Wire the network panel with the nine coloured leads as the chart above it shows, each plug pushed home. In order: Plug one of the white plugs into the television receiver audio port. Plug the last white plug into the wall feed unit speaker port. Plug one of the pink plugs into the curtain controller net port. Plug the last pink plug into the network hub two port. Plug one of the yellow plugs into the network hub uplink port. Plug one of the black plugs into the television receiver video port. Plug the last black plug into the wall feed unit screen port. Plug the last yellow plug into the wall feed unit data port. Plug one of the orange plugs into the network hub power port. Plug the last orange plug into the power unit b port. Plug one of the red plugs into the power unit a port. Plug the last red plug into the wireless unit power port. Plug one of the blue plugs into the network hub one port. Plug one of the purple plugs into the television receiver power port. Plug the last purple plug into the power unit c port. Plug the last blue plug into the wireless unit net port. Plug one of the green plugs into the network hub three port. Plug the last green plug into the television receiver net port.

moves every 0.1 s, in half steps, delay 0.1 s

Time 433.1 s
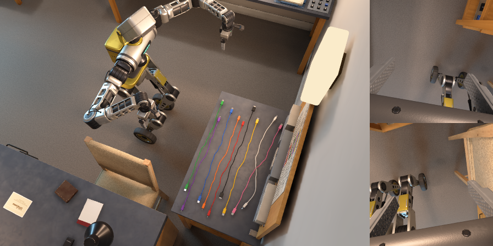C565 R422893441500600500459500409110e355861427 L537907579500600500459500409110e492866633

hold
L495494496498504501500
L486484492494508500500
L468462481483518501500
L447440468473530507500
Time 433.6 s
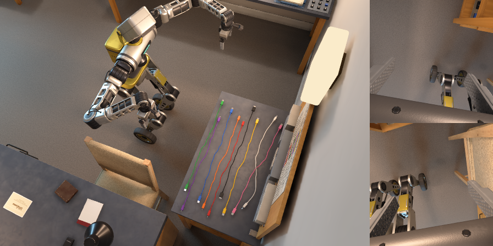C565 R422893440500600500459500409110e355861427 L533902576499600494452494412110e491866635

L431424458466540509500
L424414454463544512500
L419406450465546513500
L413402446468546512500
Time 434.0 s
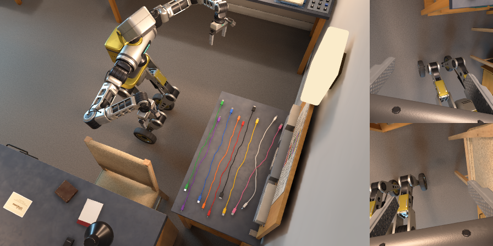C565 R422893441500600500459500409110e355861427 L519887568487595473432472432110e489864638

L413402448473546509500e510474480
L414404451479544502500
L416408451480542498500
L420408452480542498500
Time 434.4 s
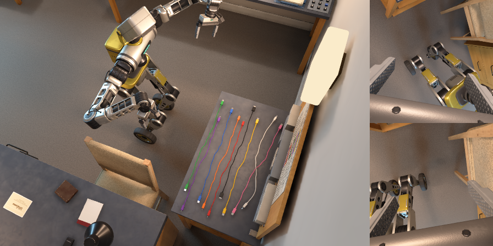C565 R422893441500600500459500409110e355861427 L500865557473588462415459466110e491859633

L425412456482540499500
L430422461484536499500
L444440470487526501500
L466462480491516502500
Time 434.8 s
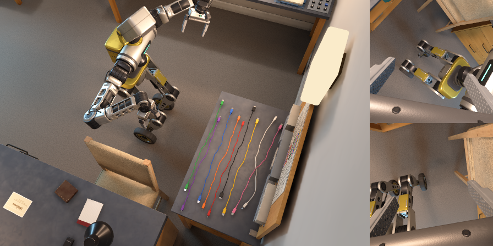C565 R422893440500600500459500409110e355861427 L484847548462584460409458497110e495852622

L484482491495508503500
hold
hold
hold
hold
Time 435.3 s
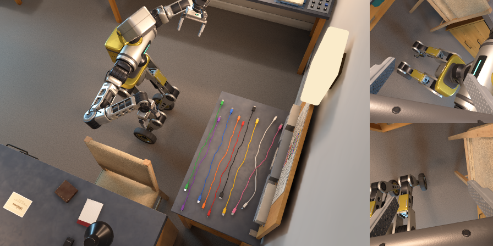C565 R422893441500600500459500409110e355861427 L480843547459582460410457503110e495850619

R504502507505502497500
R507504519512506495500
R512504530519512493500
R517502542527516491500
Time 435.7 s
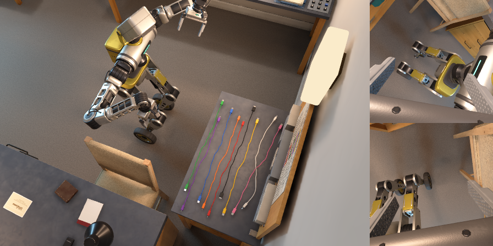C565 R424893444504600508454509411110e355862427 L480844547459582460410457503110e495850619

R523500552534522489500
R526494561543528489500
R530484571553534490500
R533470574561540490500
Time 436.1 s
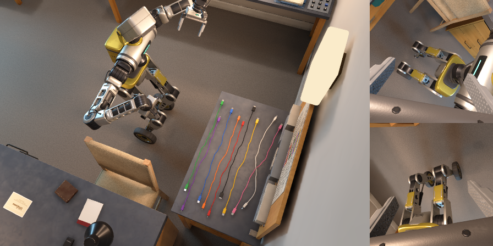C565 R430892458516592537440539430110e353865427 L480844547459582460410457503110e495850619

R536456572570546495500
R539438569579550501500
R540420557587554508500e476520510 Le501500498
R542404537594558512500e471518515 Le496492505
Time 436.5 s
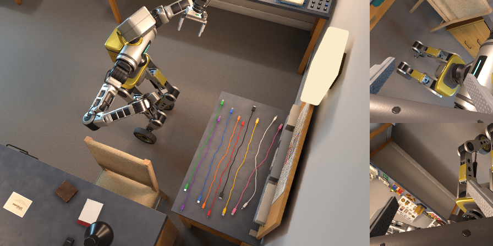C565 R437881471535565568425563479110e351869428 L480844547459582460410457503110e495850619

R542392512602558521500e467522515
R542384483611558525500e468518518
R543384450618556531500e465514519
R537394419623552535500e465512521
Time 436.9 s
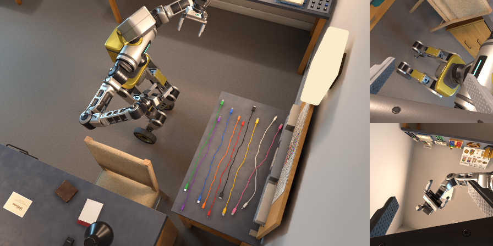C565 R446858471563512577424533556110e345873432 L480844547459582460410457503110e495849620

R529408390628548534500e462508525
R520430362632544533500e461506526
R510456347634540532500e459498528
R498486339635538530500e461492528
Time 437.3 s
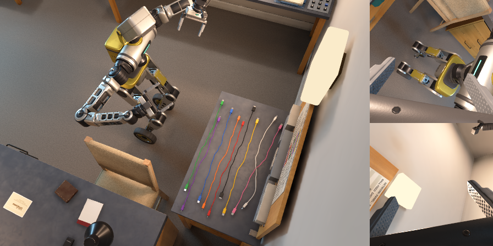C565 R452839445587471539451447569110e337875437 L480843547459582460410457503110e495849620

R486514338634538525500e463492529
R471536346632538519500e465488529
R458556361627536515500
R450574382621536511500
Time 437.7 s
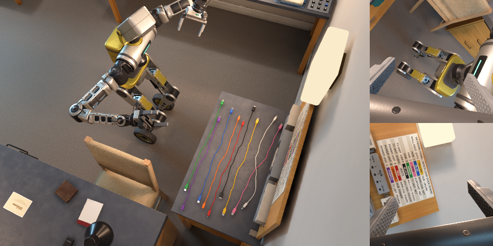C565 R447844412595476483475403496110e329872443 L480843547459582460410457503110e495849620

R444582405612538507500
R440584427605538505500e476478525 Le500502500
R438582447595536504500e479466523 Le501502498
R440576469584536503500e483468522
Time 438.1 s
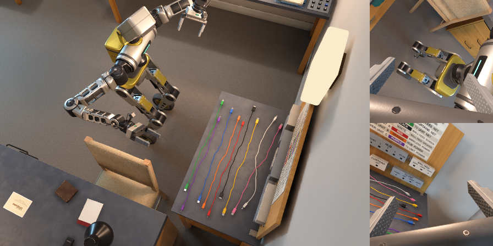C565 R433864391584515448465441427110e322865450 L480844547459582460410457503110e495849619

R442570484576534503500
R448562494568530503500
R456550502555528503500e492478512
R462540508545524504500e495476511
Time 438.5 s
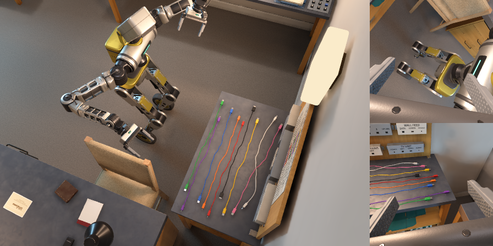C565 R422877389572541445448479417110e320862453 L480843547459582460410457503110e495849619

R470532510536520504500e495482509
R477524508527514501500e498486508
R486514504516510501500e499490504
R493506502508504502500e500498500
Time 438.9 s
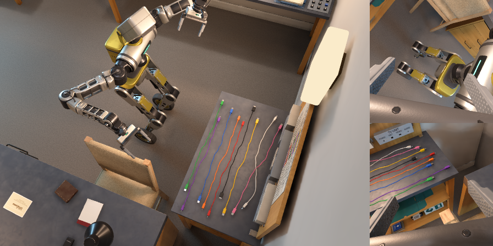C565 R416883391564556447437499422110e319857456 L480844547459582460410457503110e495849619

hold
R500500500500500500500
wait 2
B500500498
B500500489
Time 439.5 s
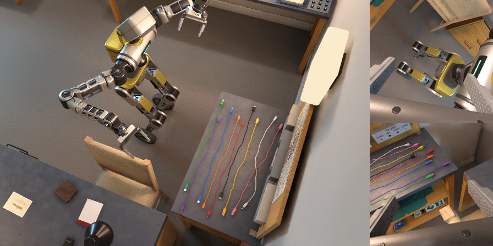C565 R416883392563557448436500423110e318857456 L480844547459582460410457503110e495849619

B500500476
L499500498 B500500463
R496500499 B500500452
L501500498 B500500442
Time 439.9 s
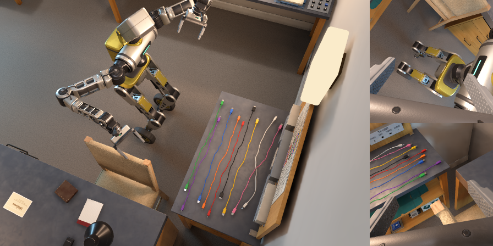C565 R405883390560557444431500427110e312857461 L480844541457582463410457509110e499849612

L501500498500502500500 B500500434
B500500429
B500500427
R498500499 B500500427
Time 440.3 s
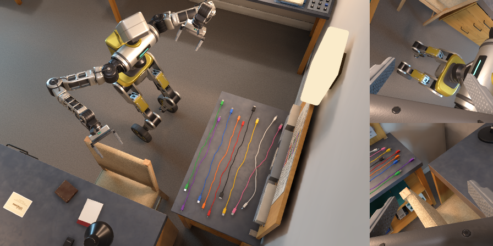C565 R372883391547557433419500442110e296857479 L476844523450582472414457527110e509849589

B500500429
B500500434
R502500501 B500500441
B500500450
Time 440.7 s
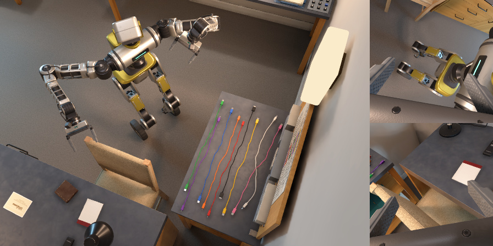C565 R337883399532557424408500461110e282857501 L467844506445582484422457545110e514849563

B500500461
R502500499 B500500474
L501500502 B500500487
R502500499 L501500502498498499500 B503500497
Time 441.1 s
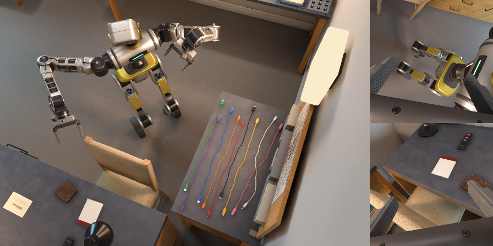C565 R319883407522557421404500473110e276857515 L461844496444582491428457554110e514849547

B512500502
L502500499500500500500 B524500503
B536500504
B546500504
